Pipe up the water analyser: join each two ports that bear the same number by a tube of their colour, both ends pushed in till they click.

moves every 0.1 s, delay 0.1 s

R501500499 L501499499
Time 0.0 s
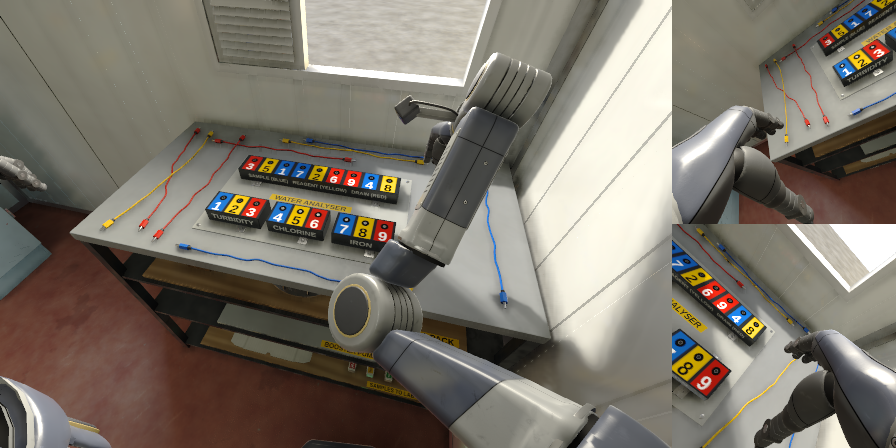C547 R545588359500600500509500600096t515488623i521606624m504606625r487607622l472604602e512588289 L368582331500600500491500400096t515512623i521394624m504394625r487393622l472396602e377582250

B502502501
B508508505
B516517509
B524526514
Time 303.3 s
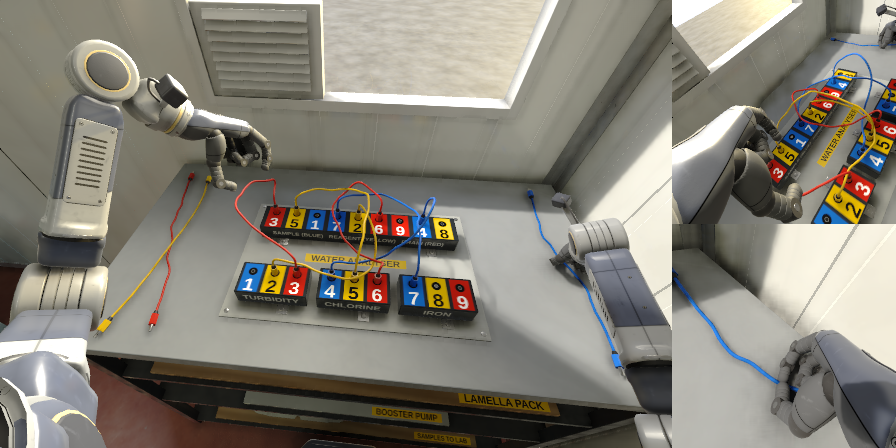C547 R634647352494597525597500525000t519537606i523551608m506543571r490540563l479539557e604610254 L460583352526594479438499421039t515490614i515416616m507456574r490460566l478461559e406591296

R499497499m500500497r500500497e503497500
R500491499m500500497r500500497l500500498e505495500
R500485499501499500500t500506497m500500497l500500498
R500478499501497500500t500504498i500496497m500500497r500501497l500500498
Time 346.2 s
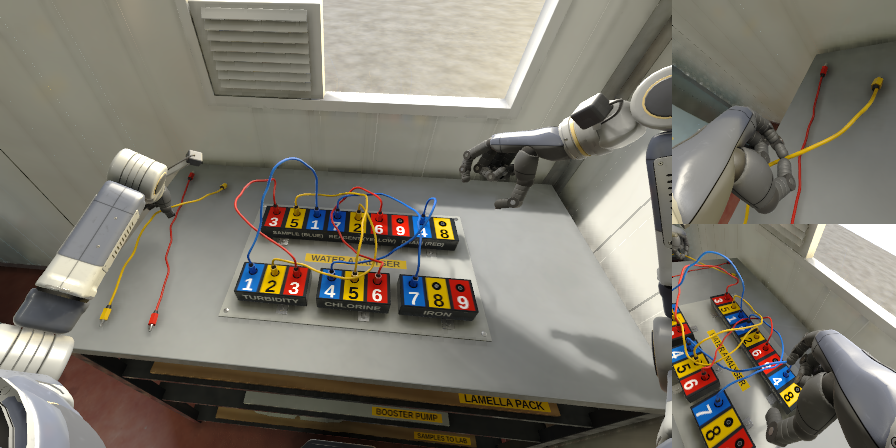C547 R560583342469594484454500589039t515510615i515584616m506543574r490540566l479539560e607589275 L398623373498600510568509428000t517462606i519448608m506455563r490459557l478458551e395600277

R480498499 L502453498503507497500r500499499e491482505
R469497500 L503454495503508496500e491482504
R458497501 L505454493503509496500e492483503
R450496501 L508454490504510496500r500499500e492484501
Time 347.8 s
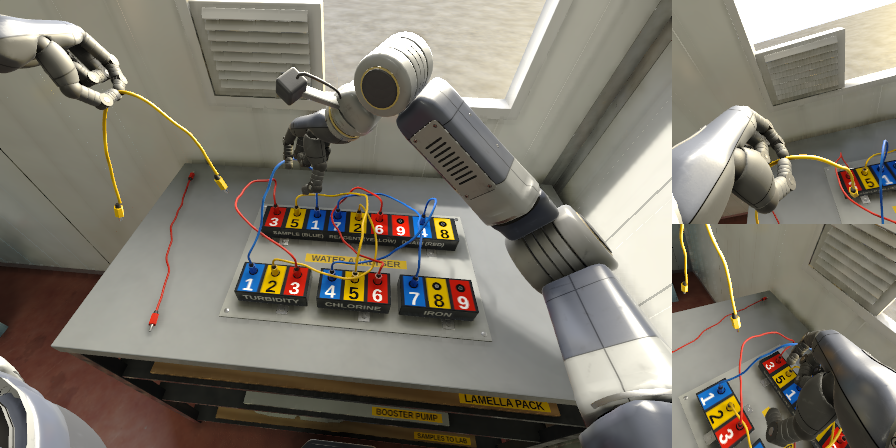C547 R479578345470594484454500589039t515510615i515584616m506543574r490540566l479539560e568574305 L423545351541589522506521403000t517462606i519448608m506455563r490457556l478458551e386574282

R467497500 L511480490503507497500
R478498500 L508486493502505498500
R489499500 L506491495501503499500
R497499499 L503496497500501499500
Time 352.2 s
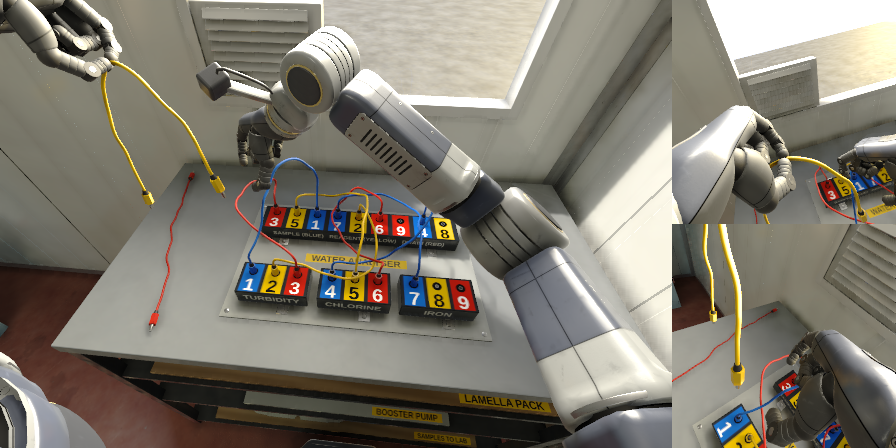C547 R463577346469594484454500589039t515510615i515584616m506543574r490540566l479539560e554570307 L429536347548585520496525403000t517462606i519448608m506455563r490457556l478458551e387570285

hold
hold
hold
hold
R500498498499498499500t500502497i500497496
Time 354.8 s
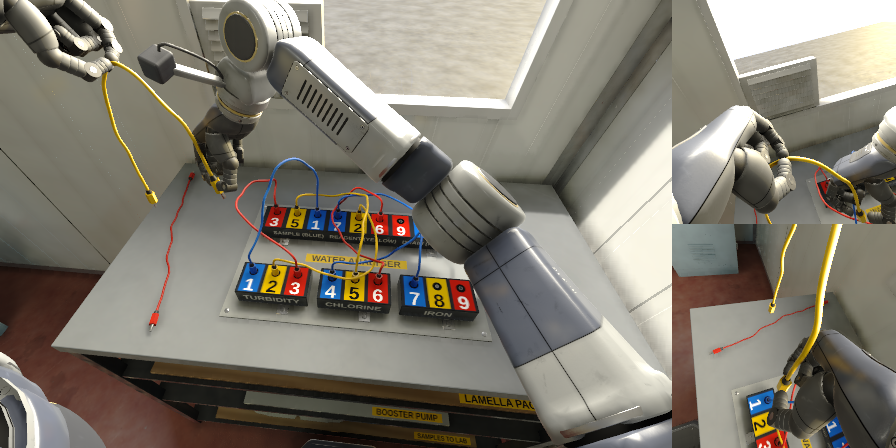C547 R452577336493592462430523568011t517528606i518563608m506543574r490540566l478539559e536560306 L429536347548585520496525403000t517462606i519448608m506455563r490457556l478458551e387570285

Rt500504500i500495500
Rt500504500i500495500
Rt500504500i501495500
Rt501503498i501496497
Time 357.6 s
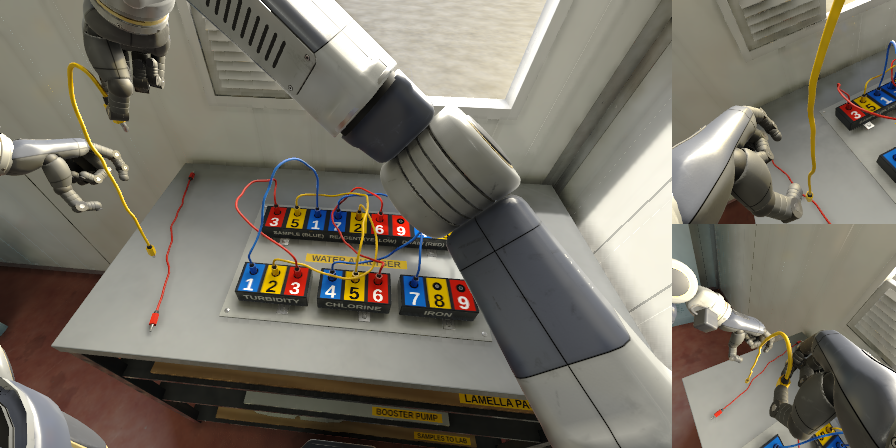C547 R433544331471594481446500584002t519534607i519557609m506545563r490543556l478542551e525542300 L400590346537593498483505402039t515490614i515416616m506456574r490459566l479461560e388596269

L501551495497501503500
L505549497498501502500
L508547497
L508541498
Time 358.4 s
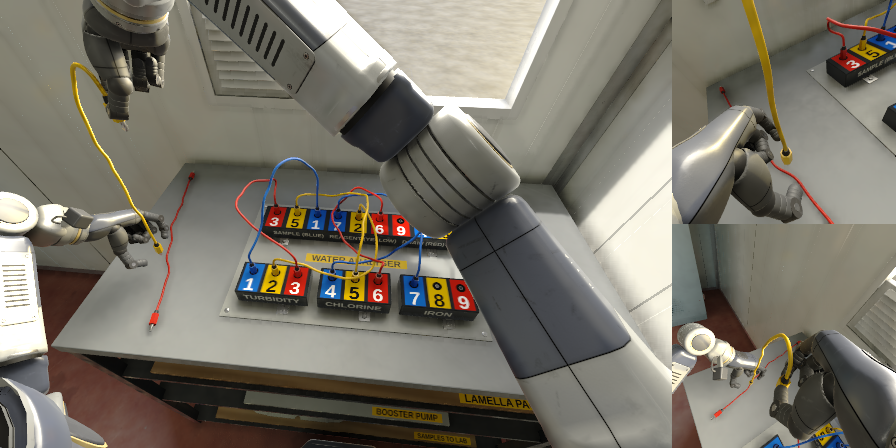C547 R433544331471594481446500584002t519534607i519557609m506545563r490543556l478542551e524541300 L403625344534594493481500402039t515490614i515416616m506456574r490459566l479461560e400615259

hold
L501499499
hold
hold
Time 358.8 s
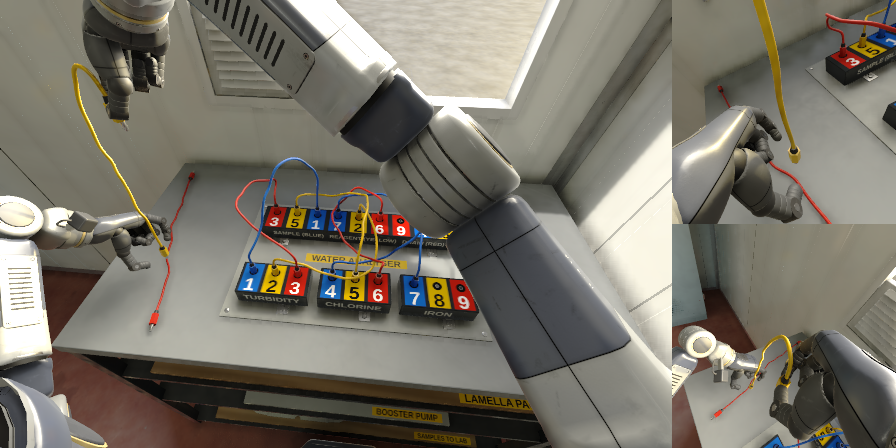C547 R433544331471594481446500584002t519534607i519557609m506545563r490543556l478542551e524541300 L404627344534594493481500402039t515490614i515416616m506456574r490459566l479461560e401616258

hold
hold
hold
hold
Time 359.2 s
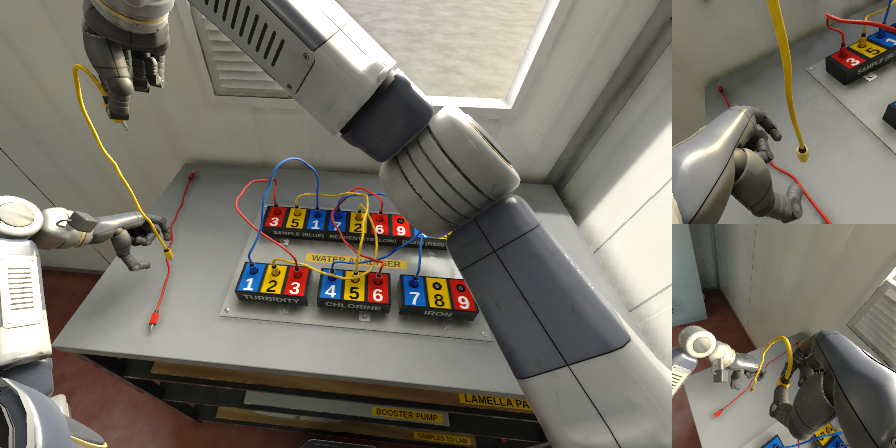C547 R433544331471594481446500584002t519534607i519557609m506545563r490543556l478542551e524541300 L404627344534594493481500402039t515490614i515416616m506456574r490459566l479461560e401616258

hold
hold
hold
hold
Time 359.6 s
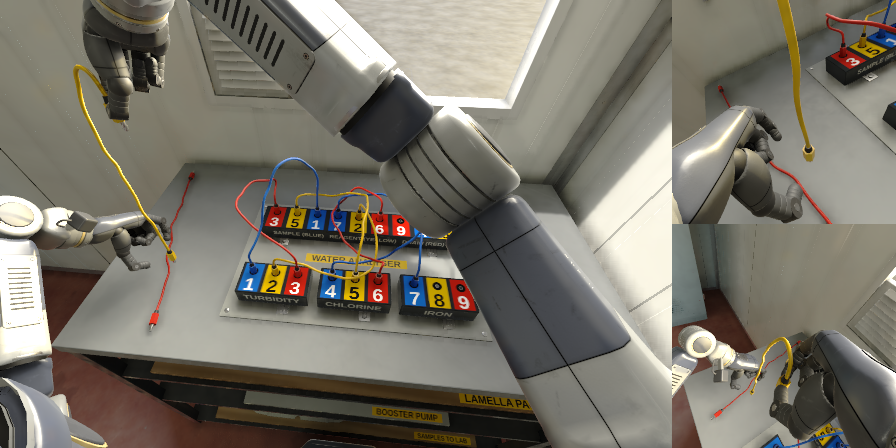C547 R433544331471594481446500584002t519534607i519557609m506545563r490543556l478542551e524541300 L404627344534594493481500402039t515490614i515416616m506456574r490459566l479461560e401616258

hold
Rt501525481i506474478
hold
hold
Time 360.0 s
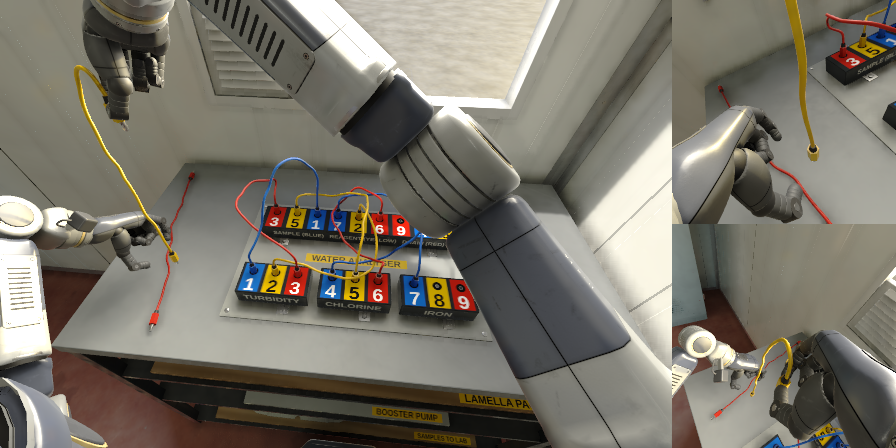C547 R433544331471594481446500584002t519534607i519557609m506545563r490543556l478542551e524541300 L404627344534594493481500402039t515490614i515416616m506456574r490459566l479461560e401616258

hold
hold
hold
hold
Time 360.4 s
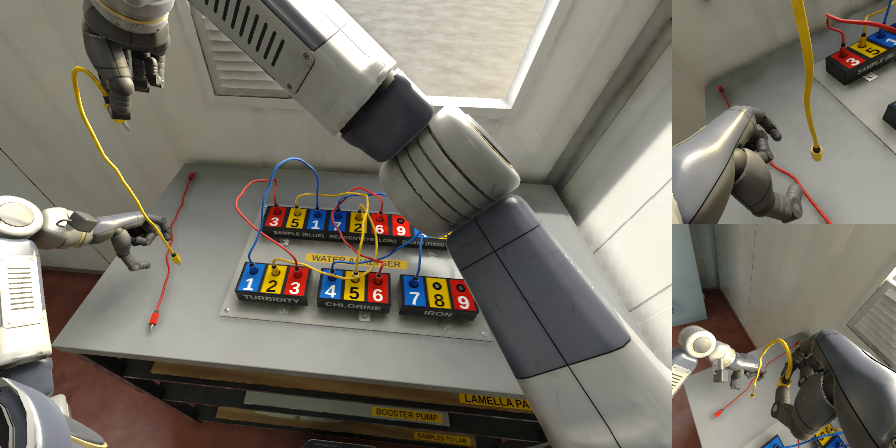C547 R433544331471594481446500584002t517534607i519557609m506545563r490543556l478542551e524541300 L404627344534594493481500402039t515490614i515416616m506456574r490459566l479461560e401616258

hold
hold
hold
hold
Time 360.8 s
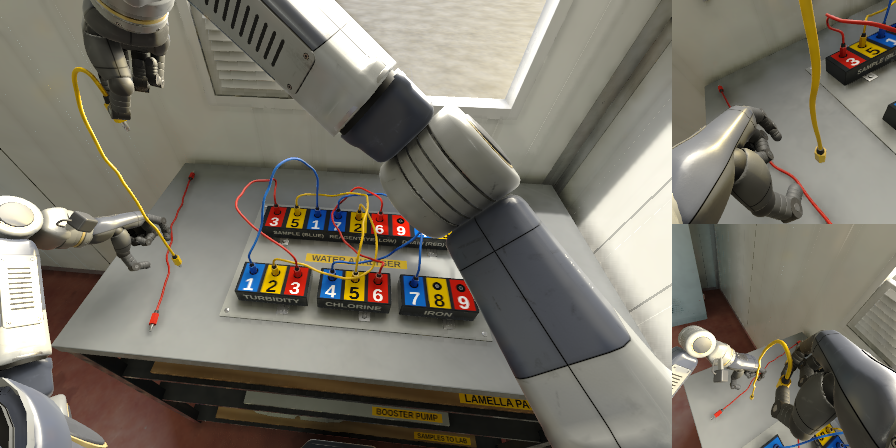C547 R433544331471594481446500584002t517534607i519557609m506545563r490543556l478542551e524541300 L404627344534594493481500402039t515490614i515416616m506456574r490459566l479461560e401616258

hold
hold
hold
hold
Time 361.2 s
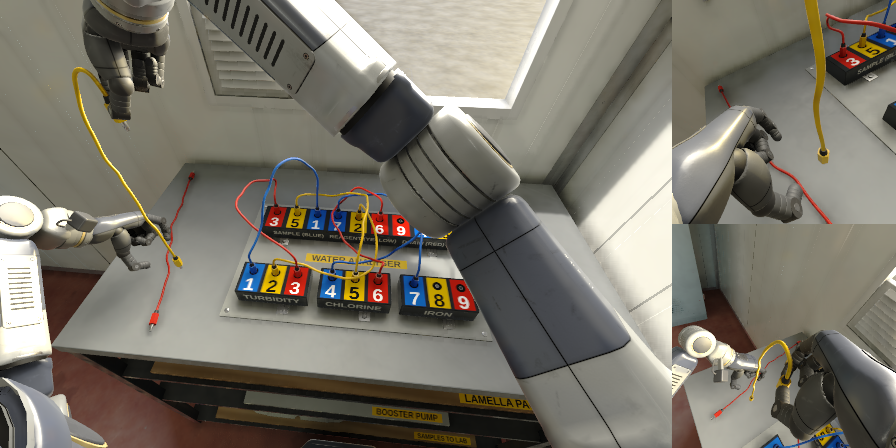C547 R433544331471594481446500584002t517534607i519557609m506545563r490543556l478542551e524541300 L404627344534594493481500402039t515490614i515416616m506456574r490459566l479461560e401616258

hold
hold
hold
hold
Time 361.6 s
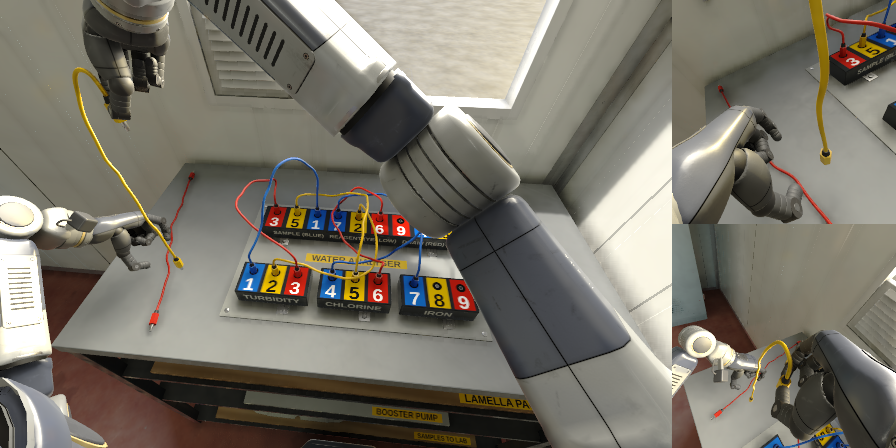C547 R433544331471594481446500584002t517534607i519557609m506545563r490543556l478542551e524541300 L404627344534594493481500402039t515490614i515416616m506456574r490459566l479461560e401616258

hold
hold
hold
hold
hold
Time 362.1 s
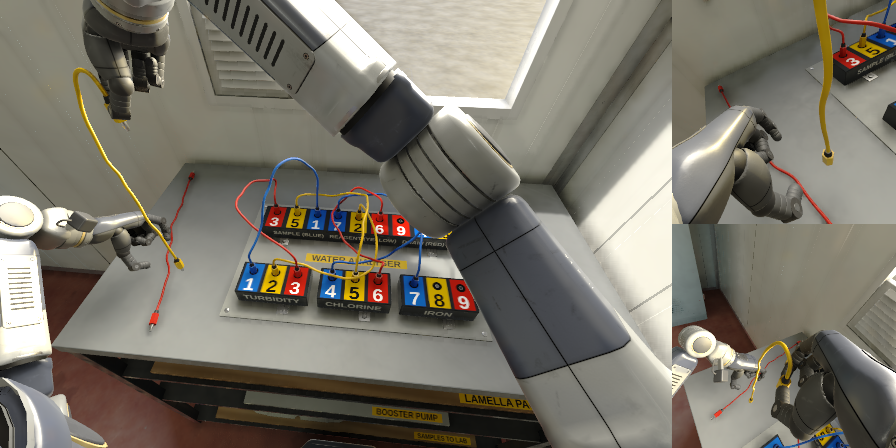C547 R433544331471594481446500584002t517534607i519557609m506545563r490543556l478542551e524541300 L404627344534594493481500402039t515490614i515416616m506456574r490459566l479461560e401616258

hold
hold
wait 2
L503500498500503501500t500498497i500503495
Rt502524482i506474476 L507502497500506501500t501488492i501512492
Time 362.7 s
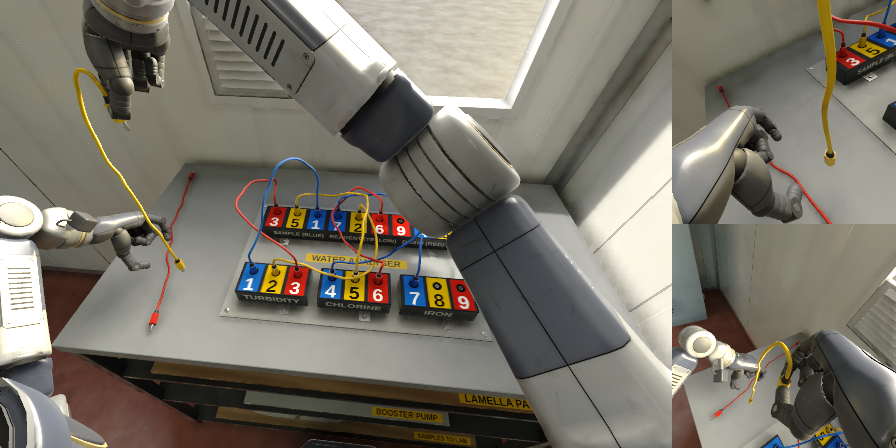C547 R433544331471594481446500584002t517534607i519557609m506545563r490543556l478542551e524541300 L404627344534594493480500402039t515490614i515416615m506456574r490459566l479461560e401616258

L512505495500508501500t500497500i500503500l500500499
L515507494500510501500t500499497i500501497l500499500
L517506493500510500500t500501497i500500497l501500500
L516506493500508500500i500501495l501500500
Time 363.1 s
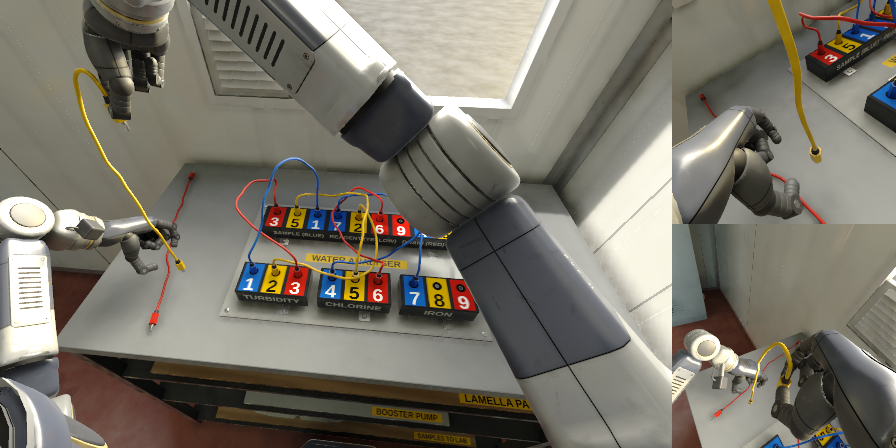C547 R433544331471594481446500584002t517534607i519557609m506545563r490543556l478542551e524541300 L409630342531594489468500405031t516485610i516422610m506456574r490459566l479461559e402616258

L512504494500505501500t500498497i500503498
L508501496t501496499i501504500
L504499498500501500500t500499500i500501500
Lt500496499i500503499m500500499r500500499l500500499
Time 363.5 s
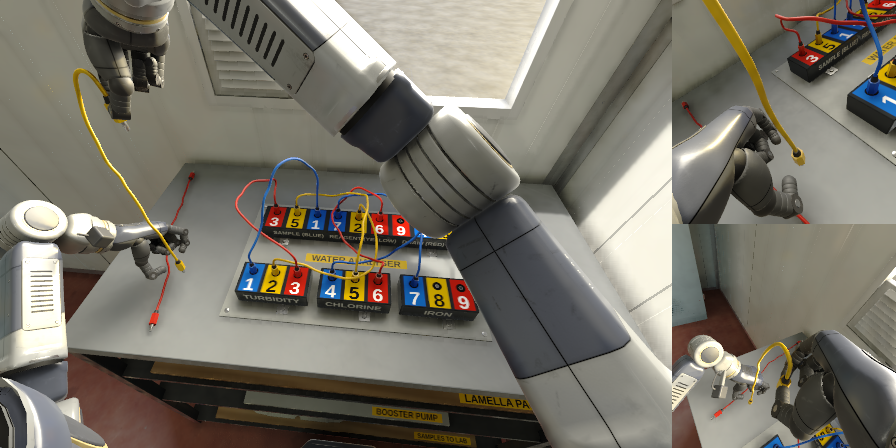C547 R433544331471594481446500584002t517534607i519557609m506545563r490543556l478542551e524541300 L413632340530595487461499408025t516481606i517426607m506456574r490459566l479461559e404618258

Lt500501500i500501500m499500500r500501500l499500500
Lt500498500i500503500m500500499r500500499
L501499499t501498500i500503501m500500501r500500501l500500501
L503500498t501496500i501504501
L505501497500499500500i501505500
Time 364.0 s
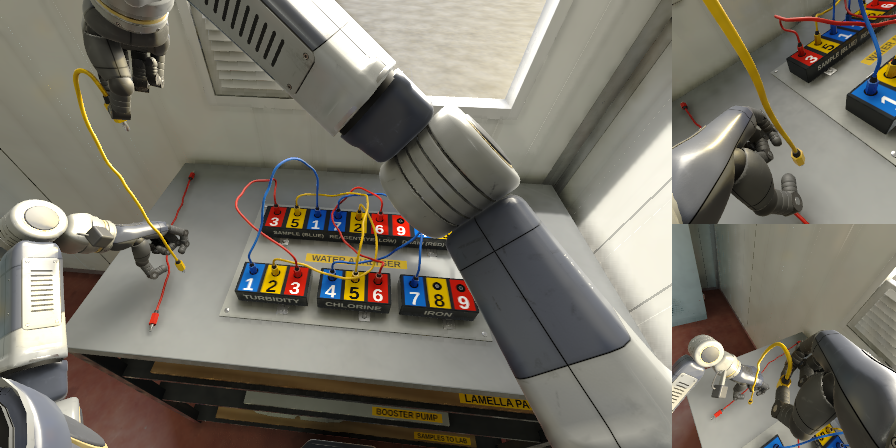C547 R433544331471594481446500584002t517534607i519557609m506545563r490543556l478542551e524541300 L413632340530594487461499408022t516480606i517429607m506456574r490460566l478461559e404618258

L507501496501498500500t501496500i501505500
Rt503524483 L509501495i500505500
L509501495500499500500t500497500i500505500
L506500496500499500500t500497500i500505500
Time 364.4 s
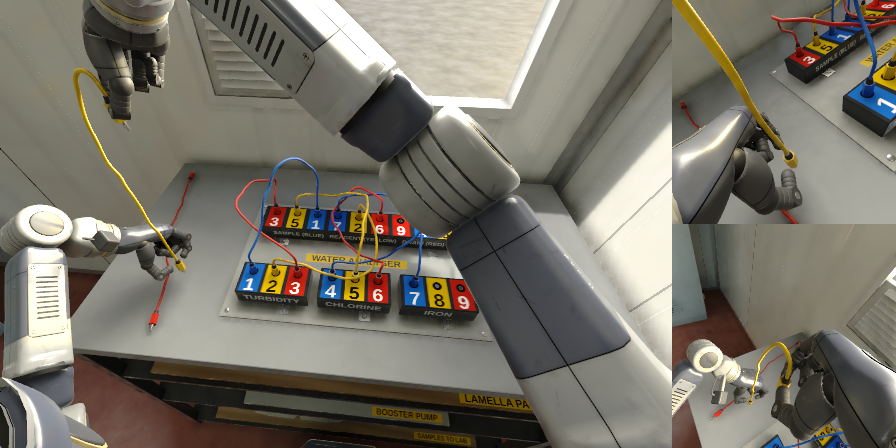C547 R433544331471594481446500584002t517534607i519557609m506545563r490543556l478542551e524541300 L415632339530595488463500407016t517476606i518434608m506456574r490460567l479461560e406620256

L503500498t500497500i501505500
Lt500496500i501505500
Lt500496500i501505500
Lt500496500i500505500
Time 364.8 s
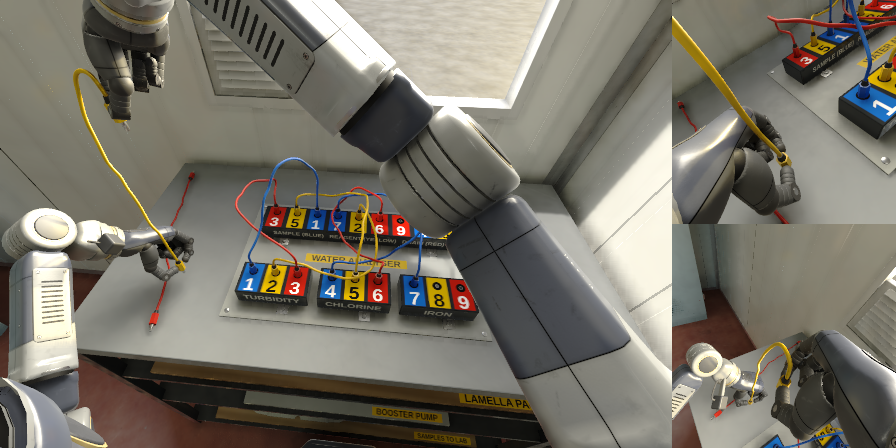C547 R433544331471594481446500584002t517534607i519557609m506545563r490543556l478542551e524541300 L417633338530595488464500407008t517471606i518441608m506456574r490460567l479461560e407621256

Lt500496500i500505500
Lt501497498i501504497m500500499r500500499l500500499
Lt502486492i503513490m500500497r500500497l500500498
R502500499 L502499499t503477486i505520483l501500497
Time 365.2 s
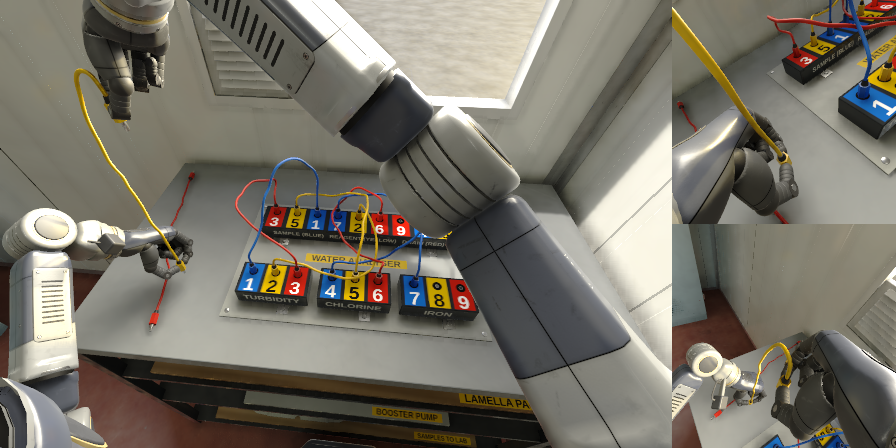C547 R433544331471594481446500584002t517534607i519557609m506545563r490543556l478542551e524541300 L417633338530595488463500407003t517468607i519444609m506456574r490460566l479461560e407621256

R507501500500501500500 L506498498t503475484i505523481m500500497r500500497
R515504502500502500500 L513497498t503474483i506525481m500500497r500500497l501499497
R526507506500503500500 L523495497500501500500t503474482i506525480m500500497
R535510509500503501500e532513513 L532493497500502500500m500500497r500500497l500500498e505503500
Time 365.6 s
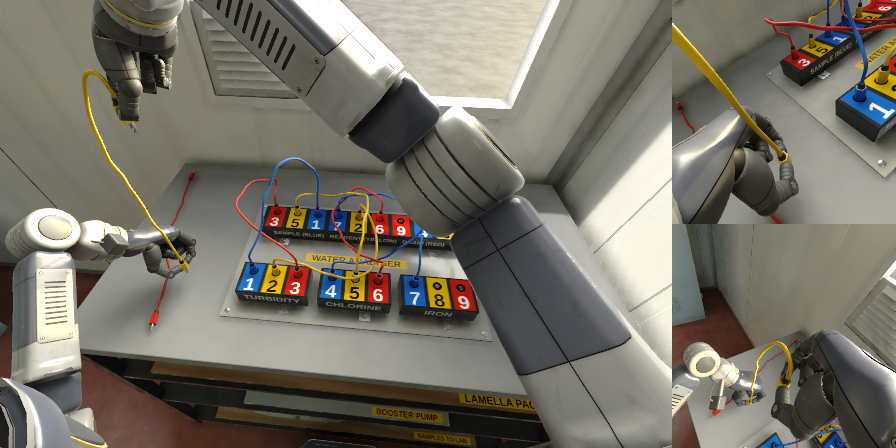C547 R436545332471594482447500585002t517534607i519557609m506545563r490543556l478542551e527543302 L420632338530595488464500407002t518467607i519443608m506456570r490460563l479461557e408621256

R543514512500504501500 L540491497500502500500m500500497r500500497l500500498
R549516513500505501500 L544490496500502499500
R551516513500505501500 L546490495500502499500i506526479m500500497r499499497l500499498
R550516513500505501500 L547491495500502499500
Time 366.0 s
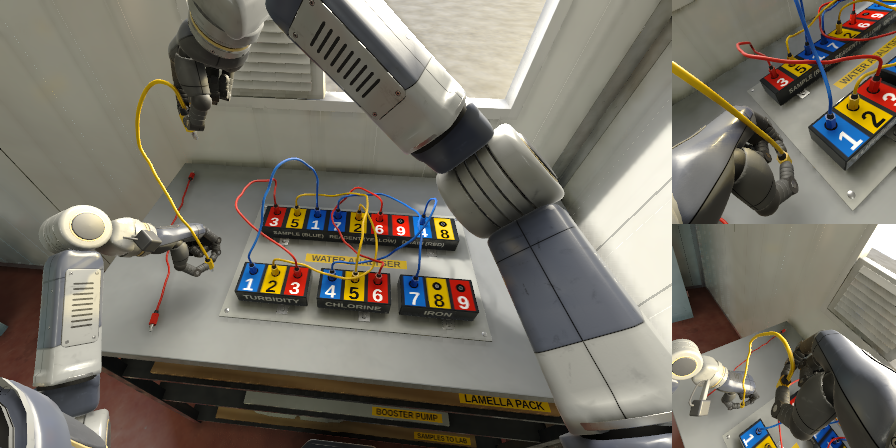C547 R453551338468593484453499588002t517534607i519557609m506545563r490543556l478542551e543551307 L436629337530594487461500408002t518466607i518443609m506456567r491460559l479460554e411623256

R550516513500505501500e541519501 L547490496501502499500m500500497l500499498
R551516514500505500500e542518497 L546490496501502499500e505500510
R551516514500505500500e540520494 L546491496500502500500i506526478m500499498r500499499l500499499e502499513
R550516514500505501500e537521492 L552489495501503498500t503472480i507527478l500499499e504498517
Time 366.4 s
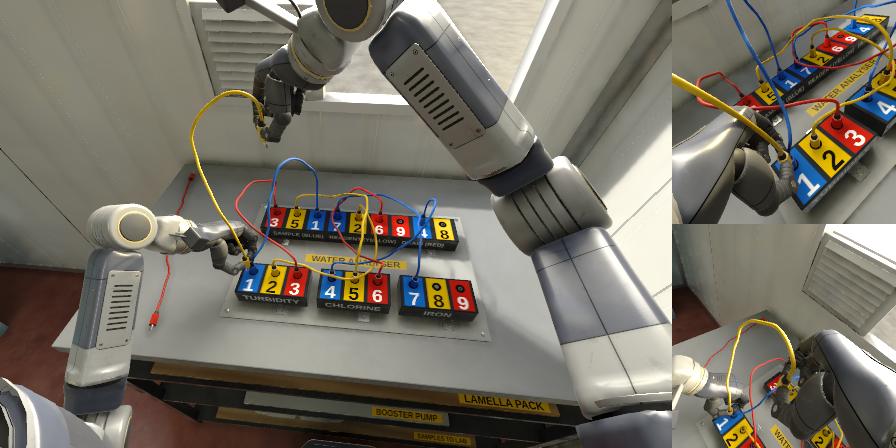C547 R475558344466593487460498592002t517534607i519557609m506545563r490543556l478542551e562560307 L455626336530594487459500409002t519466607i518444609m506456564r490459557l478459552e415625259

R554516513500505501500e535520489 L563485493501505497500e507497520
R559516513500505501500e533520487 L558489495501503500500t503471478i507527477r500499499e506495522
R553516514500505501500e529519486 L551490496501503500500e506494522
R546517514500505500500e527519485 L544491496500502499500e508492525
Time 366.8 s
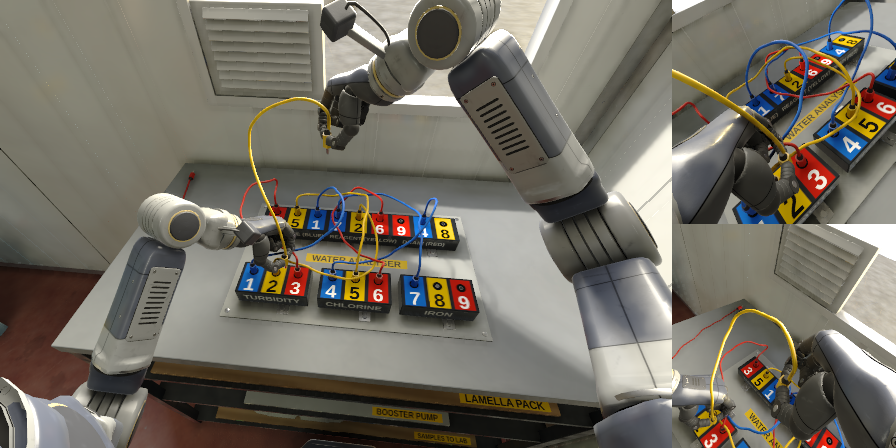C547 R498565351463592490468497595002t517534607i519557609m506545563r490543556l478542551e578569303 L476621334531594486455502411002t519467608i518444610m506455563r490458556l478458551e417623267

R545516514501505500500e526518483 L542491496500502499500
R548516514501505501500e524518482 L544491496501502499500
R551516514500506501500e522516482 L546490496501502499500
R551517514500506501500 L547491496
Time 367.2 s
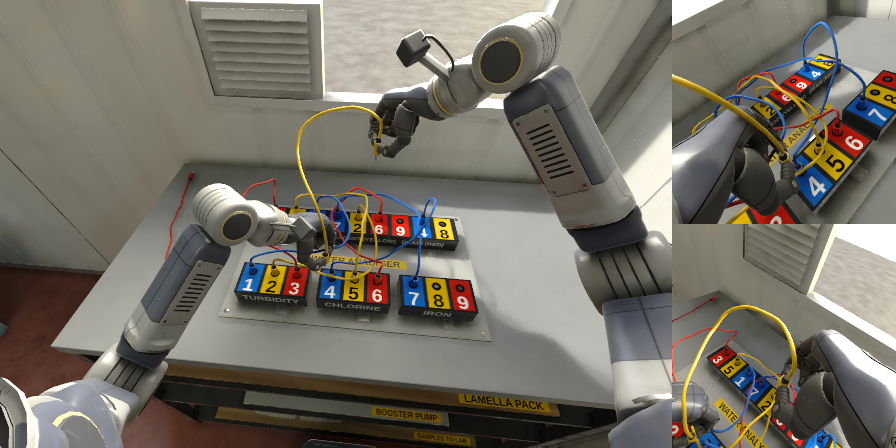C547 R519573358461592494475496597002t517534607i519557609m506545563r490543556l478542551e590578295 L497617332531594485452502412002t519467608i518444610m506455563r490458556l478458551e421620279

R550516514500505500500 L546491496500502499500
R549516514500505500500 L545490496501502499500
R549516513500506501500 L545490496501502499500
R548517513501505501500e512508485 L545490495500502499500e527483524
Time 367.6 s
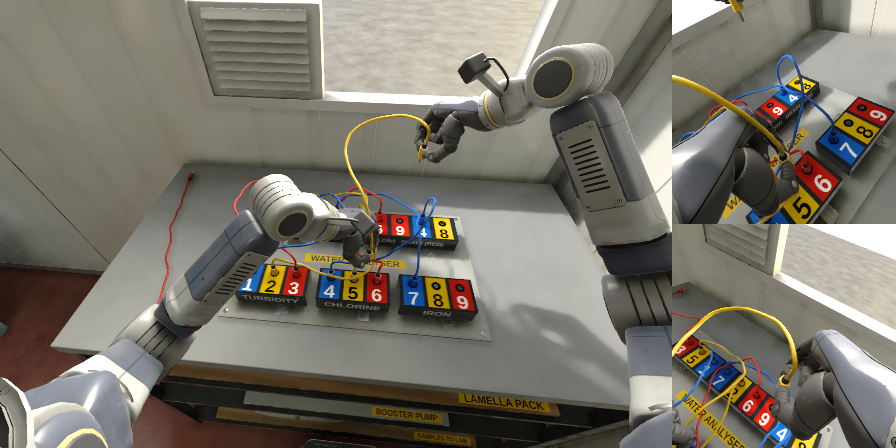C547 R538579364460591496482496598002t517534607i519557609m506545563r490543556l478542551e597584288 L514614331531594484450502414002t519467608i518444610m506455563r490458556l478458551e430614291

R543519512501505500500 L545490496500502499500e528482522
R536523510500504500500 L545491496501502499500e530483519
R525529507500503500500 L542494496501502499500
R515534504 L537498496
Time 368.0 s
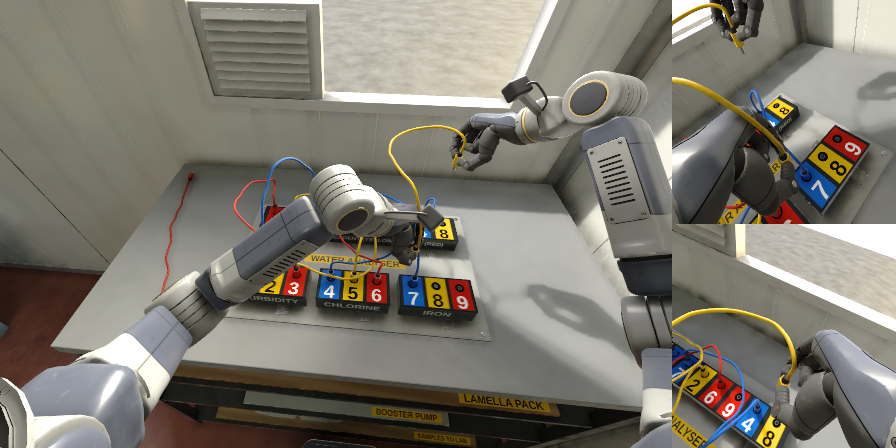C547 R560590371458591500490496599002t517534607i519557609m506545563r490543556l478542551e601588282 L537609330531594484447503415002t519467608i518444610m506455563r490458556l478458551e443606301

R506538501 L528506497501501499500
R500541499501501500500 L520514498
R498541499 L510523498
R499539499e494517490 L503527498
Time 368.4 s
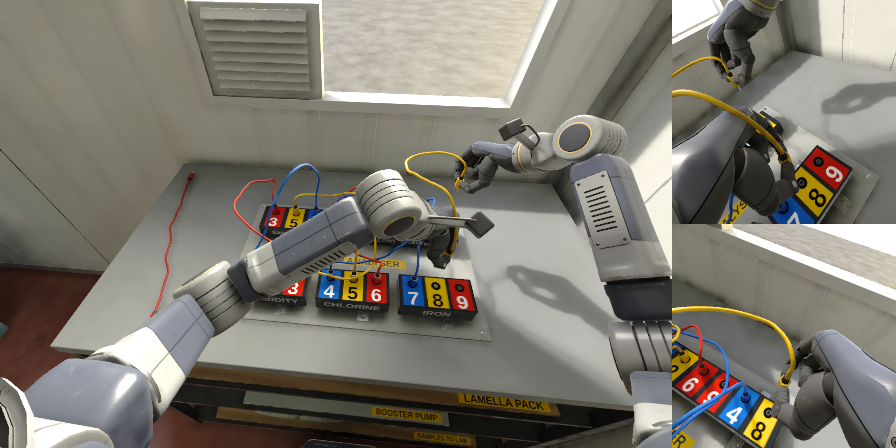C547 R564604372458591500492496600002t517534607i519557609m506545563r490543556l478542551e599597277 L550611329532593484445504416002t519467608i518444610m506455563r490458556l478458551e452604303

R499534499e496512492 L500525499
R499528499 L499521499
R499521499 L498516499500500500500
R499514499 L498511499
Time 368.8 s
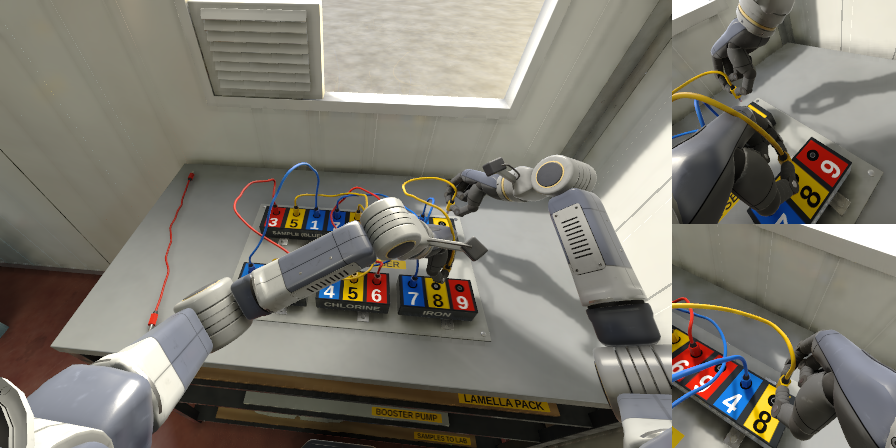C547 R564622372458591501492495600002t517534607i519557609m506545563r490543556l478542551e597604273 L552623329532593484445504416002t519467608i518444610m506455563r490458556l478458551e451609298

R498508499 L499506500
R498504499 L499503500
R499501499 L499502499
hold
